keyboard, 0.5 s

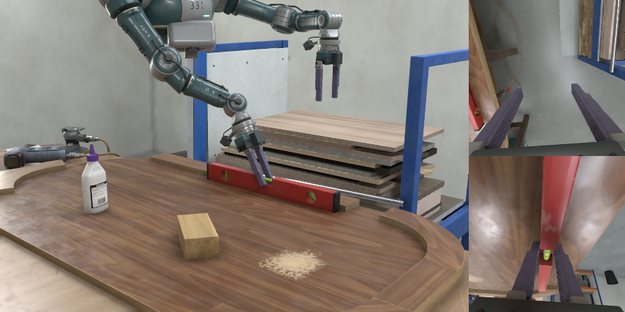R 86 443 1449, 37 87 -33, 67 0 74, 23. L 287 243 1695, 0 100 0, 67 0 75, 80. Camera 500, 0 25 97, 100 0 0

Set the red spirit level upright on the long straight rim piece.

R> r11 x22
